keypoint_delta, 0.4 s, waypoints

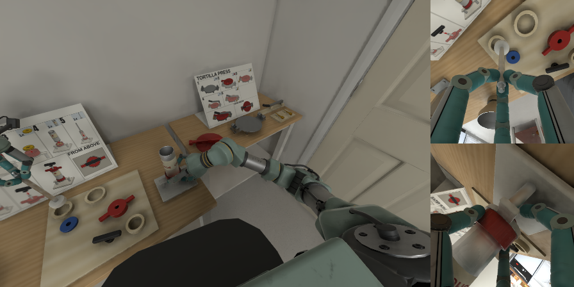R -152 524 367, -78 62 5, 25 39 -89, 61, tips 0 -35 146, 31 18 147, -37 25 148. L -537 362 245, 0 100 0, 89 0 46, 6, tips 0 10 146, 11 -6 146, -10 -5 146. Base. Camera 576, 0 69 72, 100 0 0

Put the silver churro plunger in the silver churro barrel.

R502502499503506487496495513t500518494i499501500m517486496 L635421543494500499507500502t500489494i486509491m514508491 B500500500
